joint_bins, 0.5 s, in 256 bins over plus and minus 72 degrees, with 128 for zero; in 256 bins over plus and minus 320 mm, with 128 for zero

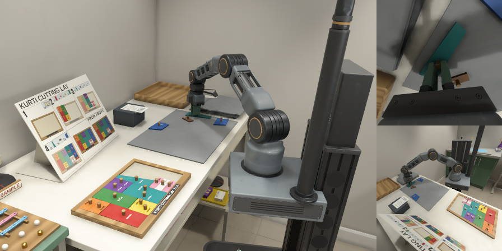R joints 60 53 65 0 62 -87, 355 -505 31, 0 1 -100, -47 89 1, 12. Torso joints 424. Base. Camera 255 1140 651, 7 -92 -39, -99 -10 5

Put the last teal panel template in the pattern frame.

128 125 128 128 131 128 1 128 128 128 128
